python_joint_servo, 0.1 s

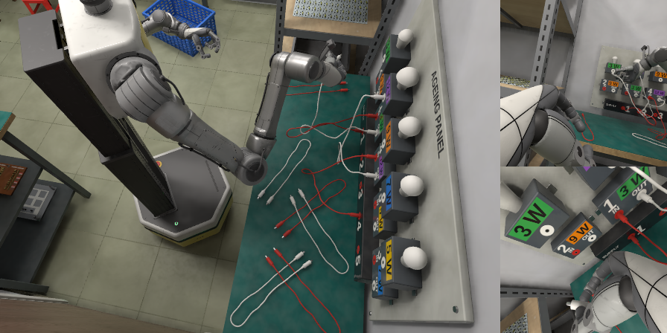R joints 28 24 -17 120 20 -84 135, 696 -170 1094, 59 75 -30, 47 -63 -62, 0, tips 18 39 122, 19 61 124, 7 49 67, -11 47 60. L joints -31 21 4 140 83 -48 -7, 360 187 939, 17 -84 -52, -90 8 -42, 11, tips 17 -32 122, 18 -70 124, 7 -47 80, -11 -44 71. Torso joints 796. Base. Camera 142 -787 1868, 15 42 -90, 92 -38 -2
right.servo_j([0.482, 0.425, -0.302, 2.100, 0.346, -1.471, 2.364])
right.gripper.move(0.000)
right.move_thumb(0.018, 0.039, 0.122)
right.move_index(0.019, 0.061, 0.124)
right.move_middle(0.007, 0.049, 0.067)
right.move_ring(-0.011, 0.047, 0.060)
left.servo_j([-0.542, 0.362, 0.070, 2.440, 1.446, -0.844, -0.128])
left.gripper.move(0.011)
left.move_thumb(0.017, -0.032, 0.122)
left.move_index(0.018, -0.070, 0.124)
left.move_middle(0.007, -0.047, 0.080)
left.move_ring(-0.011, -0.044, 0.071)
torso.move(0.796)
base.move(0.000, 0.000, 0.000)

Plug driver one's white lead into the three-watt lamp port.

right.servo_j([0.497, 0.370, -0.281, 2.112, 0.296, -1.557, 2.494])
right.move_thumb(0.019, 0.051, 0.118)
right.move_index(0.021, 0.048, 0.117)
right.move_middle(0.007, 0.048, 0.068)
left.move_thumb(0.016, -0.032, 0.122)
left.move_index(0.018, -0.070, 0.123)
